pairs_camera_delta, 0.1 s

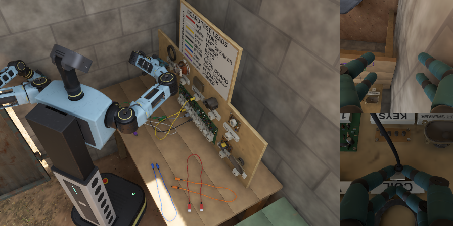R -30 -281 1667, 71 9 70, -50 -65 58, 8, tips 19 -8 131, 19 15 131, -19 5 130, -19 -7 130. L -722 -162 1642, 38 37 85, -58 -62 53, 65, tips 19 40 131, 19 -41 131, -19 -41 131, -19 41 131. Base. Camera 1318, 0 -66 -75

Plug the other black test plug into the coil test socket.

R: position x=+2 y=-1 z=+1 grip=-8 thumb thumb_x=+0 thumb_y=+6 thumb_z=-3 index index_x=+0 index_y=-9 index_z=-3 middle middle_x=+0 middle_y=-7 middle_z=-3 ring ring_x=+0 ring_y=+7 ring_z=-3 | L: position x=+0 y=+0 z=+0 rotation rx=-0.1 ry=+0.1 rz=+0.0 grip=+1 thumb thumb_x=+0 thumb_y=+0 thumb_z=+0 index index_x=+0 index_y=+0 index_z=+0 middle middle_x=+0 middle_y=+0 middle_z=+0 ring ring_x=+0 ring_y=+1 ring_z=+0 | base forward=+0 left=+0 turn_left=+0.0
